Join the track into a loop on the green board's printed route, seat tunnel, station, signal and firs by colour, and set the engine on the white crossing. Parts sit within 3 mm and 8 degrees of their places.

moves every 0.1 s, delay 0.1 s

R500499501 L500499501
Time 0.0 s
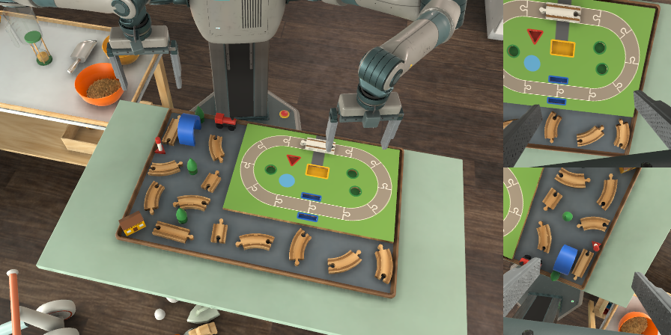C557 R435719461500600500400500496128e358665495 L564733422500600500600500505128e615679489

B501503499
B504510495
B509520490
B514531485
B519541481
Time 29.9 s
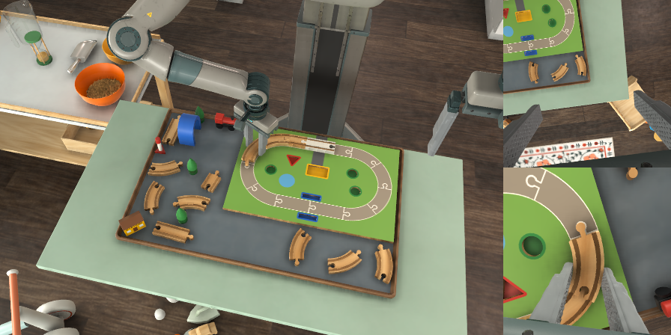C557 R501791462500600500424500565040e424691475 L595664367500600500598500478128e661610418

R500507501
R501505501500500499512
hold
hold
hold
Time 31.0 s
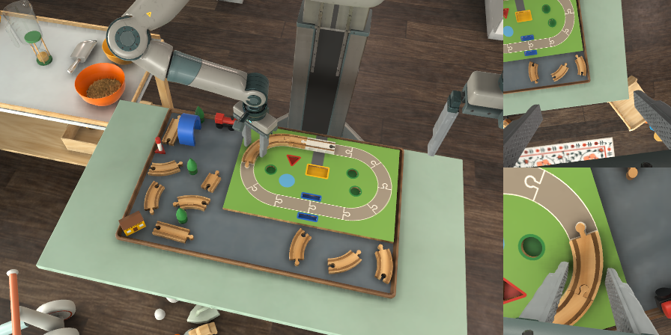C557 R500789462501600500425500566052e422688477 L595664366500600500598501478128e661610418

R451457491500515500500
R438469489500520500500
R430482487500522500500
R426492486500524501500
R424497485500524501500
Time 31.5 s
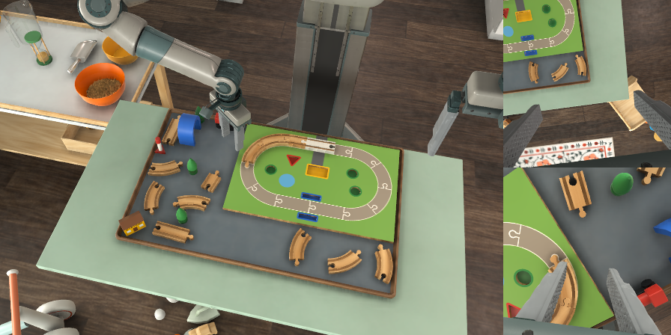C557 R478775457501600500444501583056e406673492 L595664367500600500598501478128e662610418

R424498485500524501500e479477539
R424499485500524500500e483478534
R425501485500524500500
R427506486500524500500
R436515488499521501500
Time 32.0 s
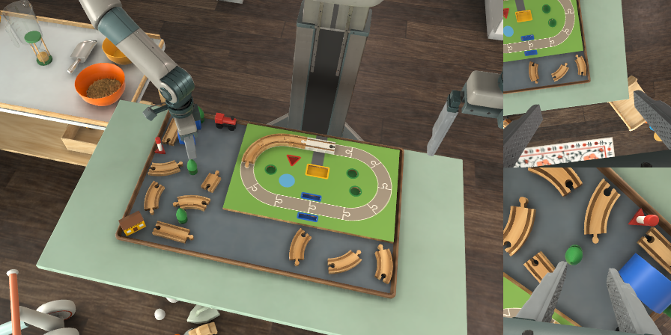C557 R447775450501600501476500597056e398665507 L595664367500600500598500478128e662610418

R448524490499517501500
R465532494499511501500
R480533496500506501500
R492526498
R497516499
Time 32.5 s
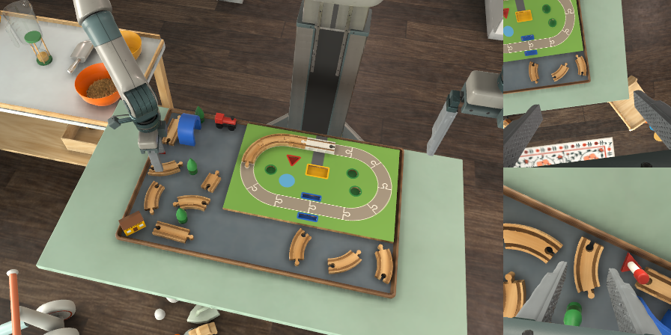C557 R429787446501600500495500600056e399669508 L594664367500600500598500478128e662610418

R500507501
R501502501
hold
hold
hold
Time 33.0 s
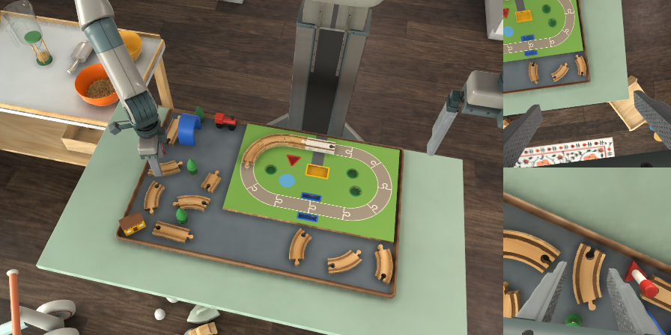C557 R428790446500600500495500600056e399670507 L595664367500600500598500478128e662610418

R501503500
R501507500
R501513501
R500516501
R501514501
R501509500
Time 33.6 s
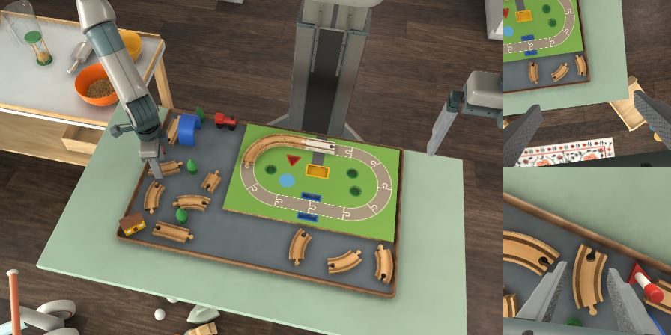C557 R428794446500600500496500600056e401673506 L595664367500600500598500478128e662610418

R501504500
R501501501500500500460
R500500502500500500460
R500499501499500500460
hold
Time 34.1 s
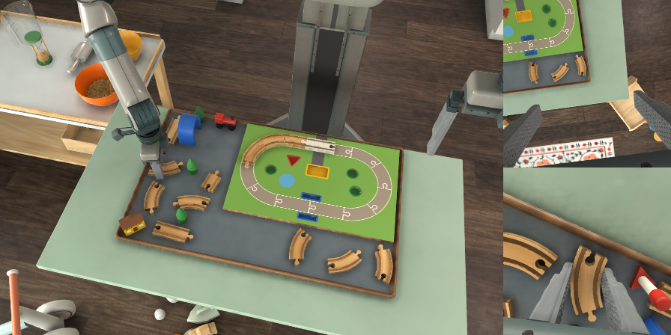C557 R428796446500600500495500600040e401674505 L595664367500600500598500478128e662610418

hold
R501495501
R501489501e499493496
R501475500e496486500
R501461500
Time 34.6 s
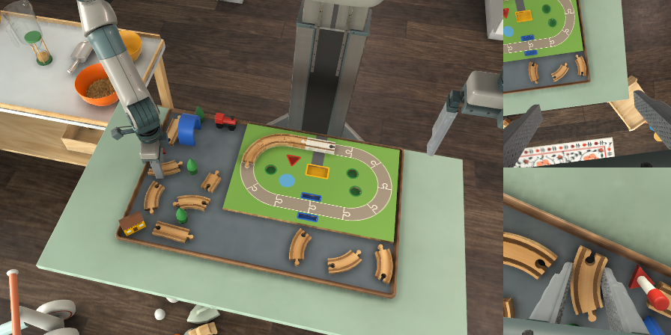C557 R428794446500600499495501600040e400671506 L595664367500600500598500478128e662610418

R504451500500502500500
R509448501500506500500
R522459500501514500500
R537472499501524500500
R555486496501536500500e509520483
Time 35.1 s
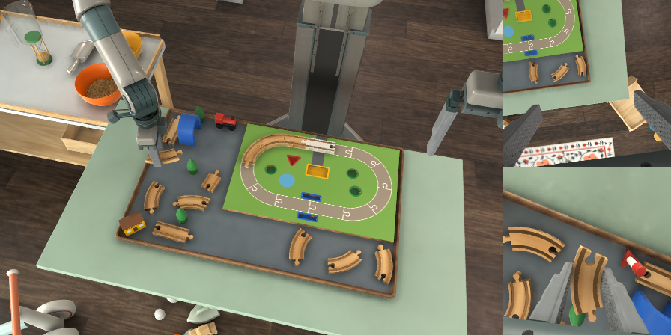C557 R432777446500600499505501600040e398664509 L595664367500600500598500478128e662610418

R569494495500545500500e515540483
R576498495500550500500e521556483
R578499496499552500500e526558479
R579501496499553500500
R580505496499553500500
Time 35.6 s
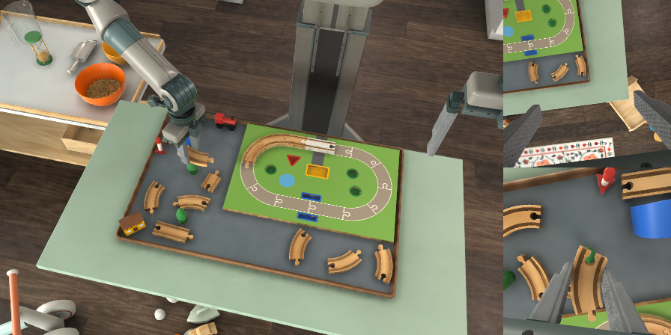C557 R461774444499600500565500576040e406684501 L595664367500600500598500478128e661611418

R578514495500552499500
R573524495500548499500
R559532496500539499500
R544534498499529500500
R525527500499518500500
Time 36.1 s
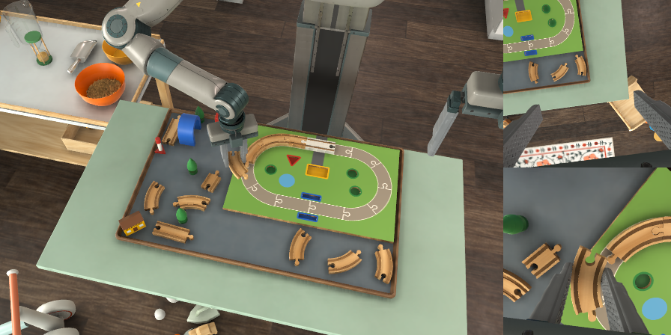C557 R490783442500600501598500519040e423704491 L595664366500600500598500478128e661610418

R512518501
R504509501
hold
hold
hold
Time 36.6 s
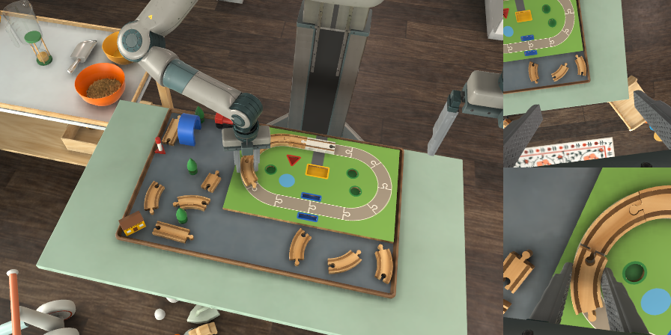C557 R495789442500600500600500508040e426708491 L595664367500600500598500478128e661610418

R499500501
R499501501
R500503501499499500500
R500505501
hold
hold
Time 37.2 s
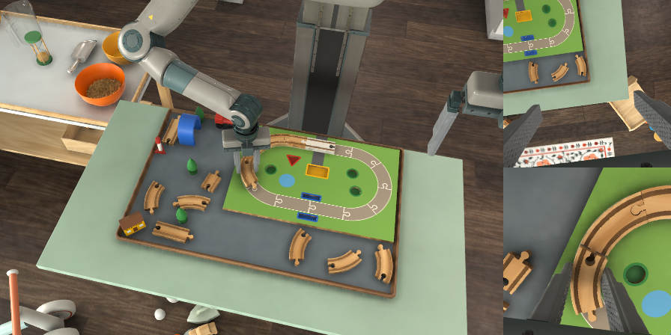C557 R495791442500600499600500509040e426708491 L595664367500600500598500478128e661611418

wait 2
R500503502
R500507502500501501500
R500508502
R501505501500500500512
R500502501500500500500
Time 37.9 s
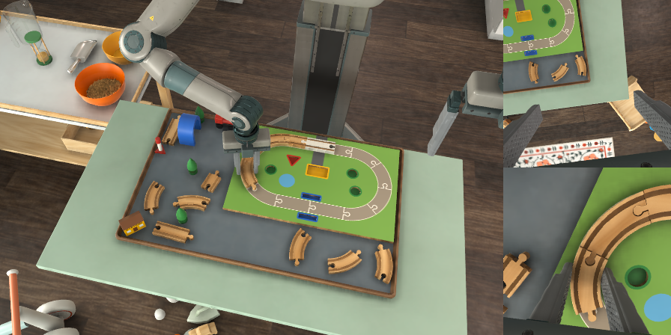C557 R495793443500600499600501508040e427710491 L595664367500600500598500478128e661611418

hold
hold
R500498501
R499495501
R498489500
R489475498500501500500
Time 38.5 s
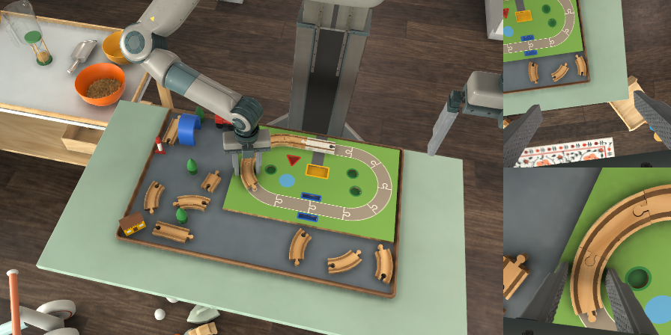C557 R495793443500600499600500508052e427709492 L595664367500600500598500478128e661611418

R479462495500503500504
R459455491500506500500e471466506
R442457488500508500500
R428468484500510500500
R422481483501511499500
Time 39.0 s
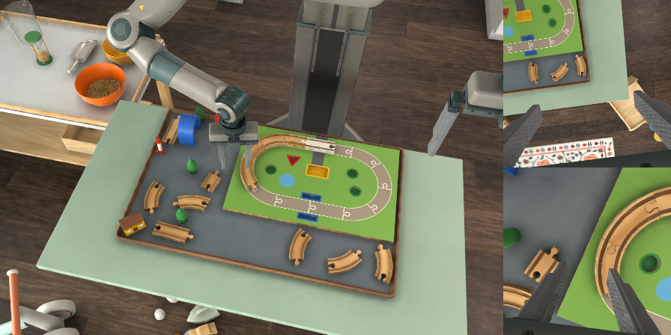C557 R481778439499600499600501501056e415697495 L595664366499600500598501478128e662610418

R418494482501512500500
R417503481500512500500
R417515481500512500500
R419524482499511500500
R427532484499510501500
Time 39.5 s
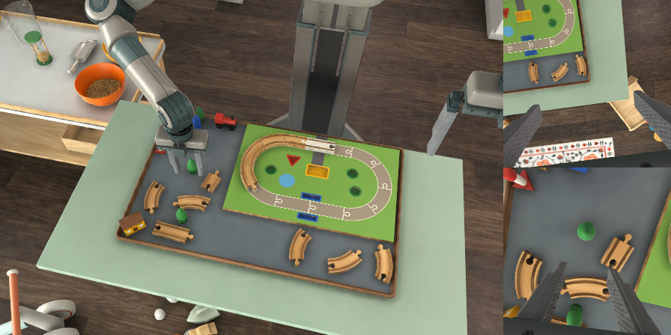C557 R447778430501600501599500484056e408689503 L595664367500600500598500478128e662610418

R438533487499509501500
R457526491
R475517495500504501500
R490508498
hold
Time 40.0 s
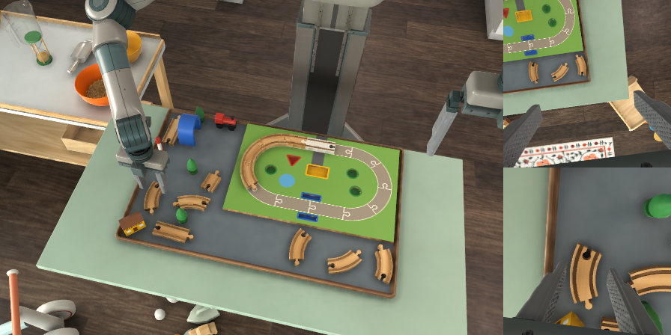C557 R426789425501600500597499474056e409691503 L594664367500600500598500478128e662610418

hold
hold
R501503500
R501507500
R501513501
